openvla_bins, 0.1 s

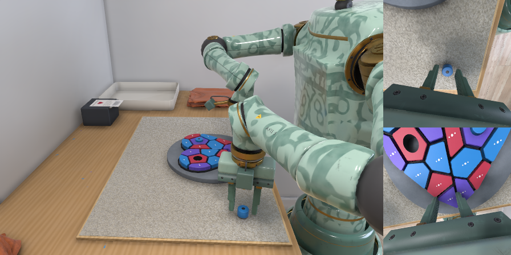R 134 64 827, 1 91 42, 5 -42 91, 40. L 114 173 624, 1 91 42, 97 10 -24, 38. Base. Camera 454, -1 -91 -41

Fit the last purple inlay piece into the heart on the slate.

128 128 128 128 126 127 127 128 128 128 128 128 128 1 128 128 128
